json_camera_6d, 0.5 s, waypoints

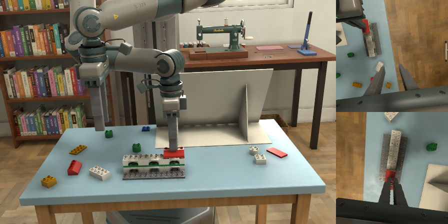R 17 103 1050, 5 93 36, 2 -36 93, 9. L -175 27 898, 4 93 36, -1 36 -93, 46. Base. Camera 557, -5 -93 -36
{"right": {"position": [0.017, 0.103, 1.050], "rotation": [-0.999, 0.036, 0.037, 0.022, -0.361, 0.932], "gripper": 0.009}, "left": {"position": [-0.175, 0.027, 0.898], "rotation": [0.999, -0.038, -0.026, -0.011, 0.358, -0.933], "gripper": 0.046}, "base": [0.000, 0.000, 0.000]}

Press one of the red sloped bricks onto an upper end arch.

{"right": {"position": [0.017, 0.115, 1.055], "rotation": [-0.999, 0.039, 0.038, 0.020, -0.373, 0.928], "gripper": 0.000}, "left": {"position": [-0.176, 0.027, 0.898], "rotation": [0.999, -0.038, -0.028, -0.012, 0.359, -0.933], "gripper": 0.046}, "base": [0.000, 0.000, 0.000]}
